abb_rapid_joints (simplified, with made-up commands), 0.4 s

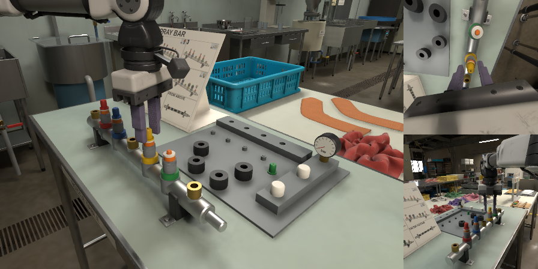R joints -75 97 85 138 81 89 14, 555 32 127, -1 1 -100, -98 -22 1, 32. Torso joints 680. Base. Camera 262 -335 351, 70 56 -45, 63 -78 1
MoveAbsJ [-75.3,96.6,84.7,138.4,81.3,89.1,14.0], v10, fine, tool0;
g_MoveTo 32.0;
Set_torso [679.7];
Set_base [0.0,0.0,0.0];

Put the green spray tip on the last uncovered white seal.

MoveAbsJ [-72.5,98.5,81.2,135.7,77.4,90.5,13.4], v80, fine, tool0;
